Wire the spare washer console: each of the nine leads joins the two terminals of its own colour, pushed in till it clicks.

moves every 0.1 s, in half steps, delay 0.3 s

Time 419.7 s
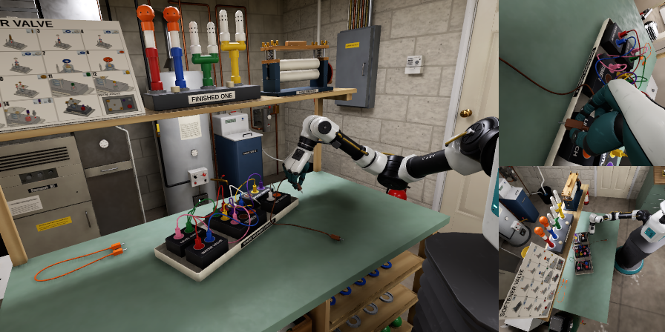C519 R539600492499595531426520436003t516532624i516557625m507544565r490543557l478542552e619589475

R383496548533542534500t501512496i502487495
R388526547533542534500t501514496i502486495r500500499
R402556543530536528500
R421570536525528524500
R448580526518518517500
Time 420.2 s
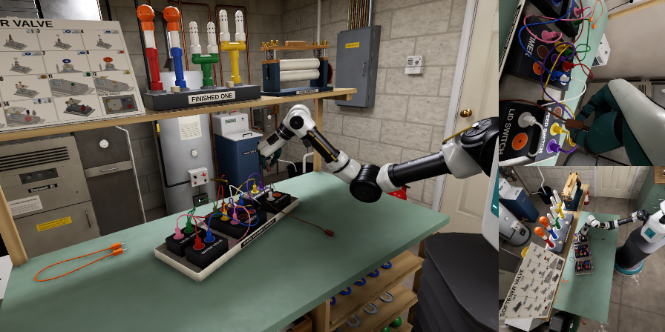C519 R512586504490585552406509467003t515533624i516557625m507545563r490543557l478541551e591591458

R473578517511510510500
R491566513
R500550507t501511497i502488496m499501499
R502526503t501507498i501492497
R502508499t501505498i501494498m500500501
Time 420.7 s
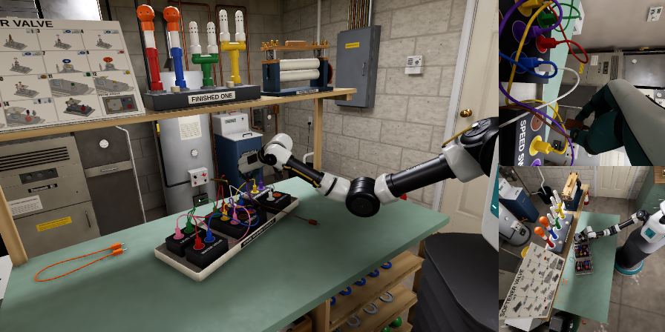C519 R494602513490573568401496489002t515533624i516557626m507544563r490543556l478541551e585596446

Rr500500501l501500501
Rm500499502
hold
hold
hold
